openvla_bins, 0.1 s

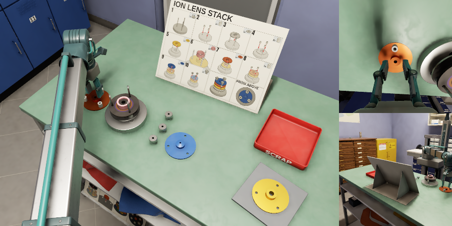R -276 -80 1092, 3 62 78, 90 33 -29, 37. Camera 845, -3 -62 -78

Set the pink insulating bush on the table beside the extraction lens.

131 119 114 128 128 128 142
